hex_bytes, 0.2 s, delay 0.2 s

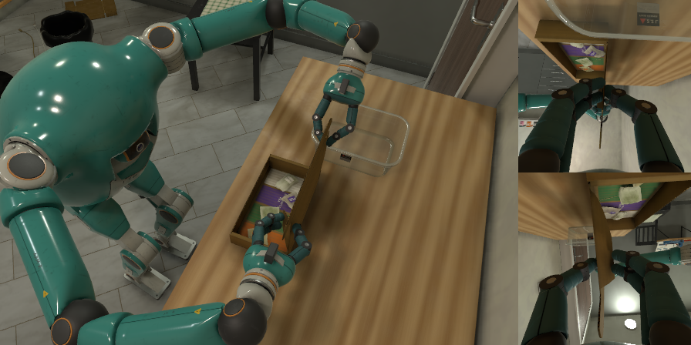R 58 679 353, 34 36 87, -93 -1 36, 19, tips 0 -19 144, 12 18 146, -12 17 146. L 159 676 572, -30 64 -70, 92 -1 -40, 0, tips 0 6 145, 12 -7 146, -12 -7 146. Base. Camera 818, 0 82 58, 100 -1 0

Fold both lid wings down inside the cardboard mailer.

8007F180E815800808EAD8008227F58007E77F38007DD7F3800800800800800800FFF800800800800800800800800800800800800
